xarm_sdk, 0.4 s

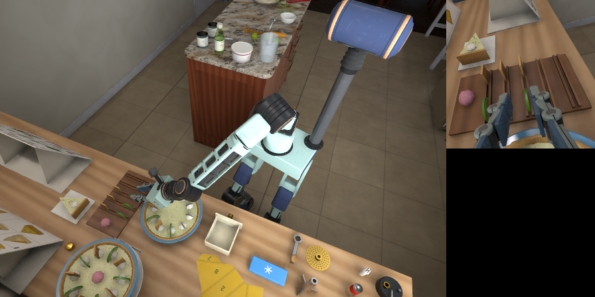R 601 -288 97, 22 -76 -61, -96 -28 0, 28. Base. Camera 806 234 979, -51 -35 -78, -60 80 3
arm.set_servo_cartesian([601.5, -288.5, 97.4, 179.9, -52.5, -73.7])
arm.set_gripper_position(172)
base.move(0.0, 0.0, 0.0)

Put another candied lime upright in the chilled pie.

arm.set_servo_cartesian([605.4, -318.2, 82.5, 180.5, -52.3, -76.7])
base.move(-0.1, 0.1, 0.0)
